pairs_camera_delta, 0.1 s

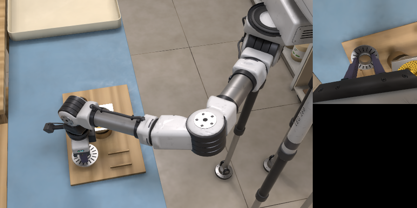R -225 152 1234, -2 60 80, -18 -79 59, 38. Base. Camera 1156, 2 -60 -80

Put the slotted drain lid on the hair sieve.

position x=+7 y=-43 z=-23 rotation rx=+0.1 ry=+0.2 rz=-0.1 grip=-38
